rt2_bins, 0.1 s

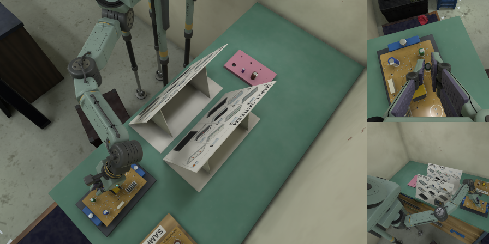R 811 431 98, 54 -24 -80, -39 -92 1, 11. Base. Camera 729 703 925, -33 -21 -92, -59 80 3

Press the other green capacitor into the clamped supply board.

0 128 128 127 128 128 128 255 128 128 128
